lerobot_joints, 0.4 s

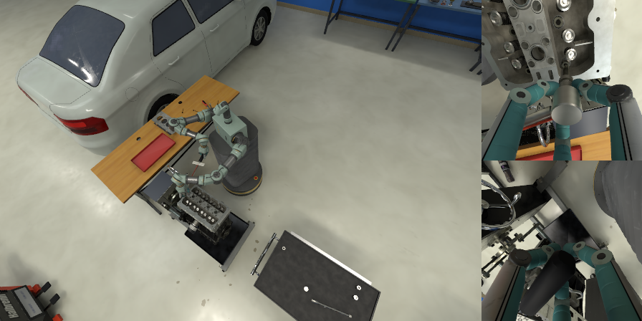R joints 105 14 -104 141 111 -99 30, 333 -47 921, 25 -2 -97, -58 80 -17, 5, tips 0 -10 147, 9 5 146, -9 6 147. L joints 94 24 -80 62 122 -118 -66, 657 193 994, 14 2 -99, 80 59 12, 14, tips 0 23 145, 11 -5 146, -10 -4 146. Torso joints 322. Base. Camera 550 1016 2515, -25 -43 -87, -78 62 -9
{"right_j1.pos": 105.1, "right_j2.pos": 14.4, "right_j3.pos": -103.5, "right_j4.pos": 140.6, "right_j5.pos": 110.5, "right_j6.pos": -99.0, "right_j7.pos": 30.1, "right_grip.pos": 3, "right_thumb_x.pos": 0.0, "right_thumb_y.pos": -10.0, "right_thumb_z.pos": 146.5, "right_index_x.pos": 9.0, "right_index_y.pos": 5.4, "right_index_z.pos": 146.2, "right_middle_x.pos": -9.2, "right_middle_y.pos": 5.8, "right_middle_z.pos": 146.9, "left_j1.pos": 93.9, "left_j2.pos": 23.6, "left_j3.pos": -79.8, "left_j4.pos": 62.3, "left_j5.pos": 121.6, "left_j6.pos": -118.3, "left_j7.pos": -65.7, "left_grip.pos": 10, "left_thumb_x.pos": 0.0, "left_thumb_y.pos": 23.3, "left_thumb_z.pos": 145.1, "left_index_x.pos": 10.7, "left_index_y.pos": -4.8, "left_index_z.pos": 145.7, "left_middle_x.pos": -10.1, "left_middle_y.pos": -3.6, "left_middle_z.pos": 145.6, "t1.pos": 321.8, "forward.pos": 0.0, "left.pos": 0.0, "turn_left.pos": 0.0}

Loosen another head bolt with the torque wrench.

{"right_j1.pos": 104.5, "right_j2.pos": 14.1, "right_j3.pos": -104.1, "right_j4.pos": 139.8, "right_j5.pos": 110.3, "right_j6.pos": -98.9, "right_j7.pos": 30.0, "right_grip.pos": 1, "right_thumb_x.pos": 0.0, "right_thumb_y.pos": -7.6, "right_thumb_z.pos": 145.5, "right_index_x.pos": 8.9, "right_index_y.pos": 5.2, "right_index_z.pos": 146.1, "right_middle_x.pos": -9.1, "right_middle_y.pos": 0.8, "right_middle_z.pos": 145.9, "left_j1.pos": 92.9, "left_j2.pos": 23.4, "left_j3.pos": -79.3, "left_j4.pos": 61.3, "left_j5.pos": 121.0, "left_j6.pos": -117.8, "left_j7.pos": -67.3, "left_grip.pos": 19, "left_thumb_x.pos": -1.0, "left_thumb_y.pos": -11.7, "left_thumb_z.pos": 123.1, "left_index_x.pos": -13.5, "left_index_y.pos": 18.8, "left_index_z.pos": 121.6, "left_middle_x.pos": 20.5, "left_middle_y.pos": 20.6, "left_middle_z.pos": 113.7, "t1.pos": 321.9, "forward.pos": -0.1, "left.pos": 0.0, "turn_left.pos": 0.0}
